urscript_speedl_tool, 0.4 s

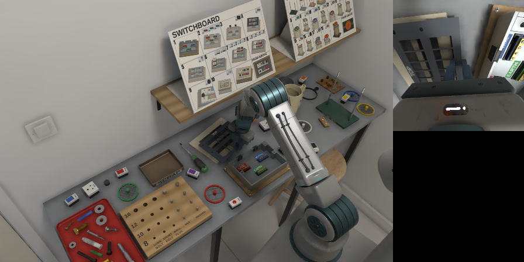R 191 1152 965, -4 100 4, 73 5 -68, 16. Base. Camera 1182, 0 74 68, 100 0 0

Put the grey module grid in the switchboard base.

speedl(in_tool([-0.011, 0.049, -0.112, 0.08, -0.02, 0.07]), a=5)
rq_move(255)
set_base([0.000, 0.000, 0.000])
